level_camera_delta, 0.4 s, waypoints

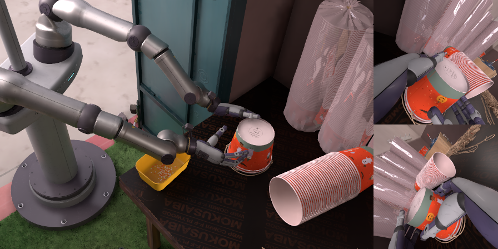R 227 1169 911, 80 9 59, 56 20 -80, 106, tips 17 -12 136, 28 111 138, 5 115 138, -18 116 134. L 274 1178 955, 37 37 -85, -91 -5 -42, 28, tips 75 -97 95, 31 -137 125, 5 -145 133, -20 -137 127. Camera 1284, 3 76 64, 100 -5 0

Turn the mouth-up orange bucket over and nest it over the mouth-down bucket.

R500505506500499500487t500500500i499490503m500497501r500500500 L496508496500501501485t500500500i499511506m500500500r500503502
